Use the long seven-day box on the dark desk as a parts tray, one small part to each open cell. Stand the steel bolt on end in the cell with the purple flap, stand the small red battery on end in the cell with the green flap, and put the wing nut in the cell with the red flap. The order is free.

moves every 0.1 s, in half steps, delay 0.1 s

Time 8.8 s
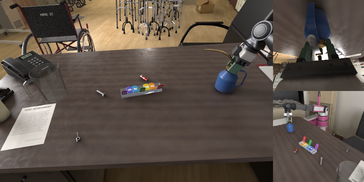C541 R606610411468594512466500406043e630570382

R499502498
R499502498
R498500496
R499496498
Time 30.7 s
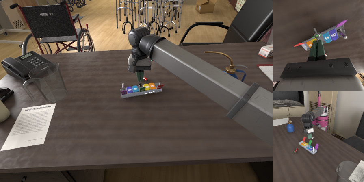C541 R502613404499600491401500513002e518569389

R574526559508514498500
R570534554508516498500
R559538546508514498500
R545538536508512498500
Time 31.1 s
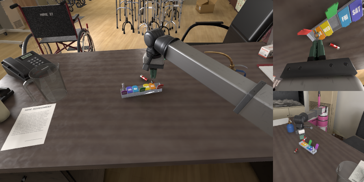C541 R518619416499600496403500523002e533574398

R530530523506510499500
R517518512504506498500
R506506504
R503500501502502499500
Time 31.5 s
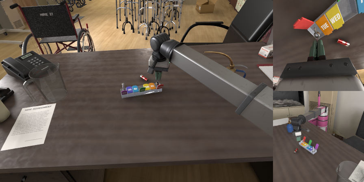C541 R524626421500600500404500529002e539580401

hold
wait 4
R496498497
hold
R498496496
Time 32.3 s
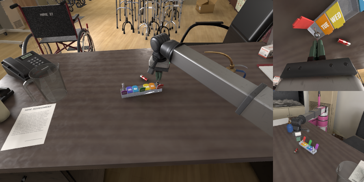C541 R524626421500600500404500529002e539581401

hold
hold
R499498498
R499502498
R498504501
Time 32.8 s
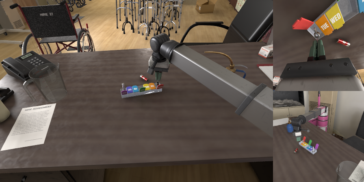C541 R523626421500600500404500529002e539581401

R500506500
R499508498
R499508498
R499508498
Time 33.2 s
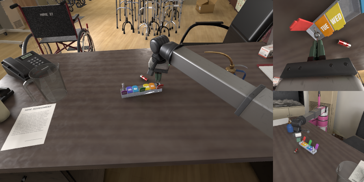C541 R523628421500600501404500529002e539582401

R501506497
R501506497
R499506498
R499508498
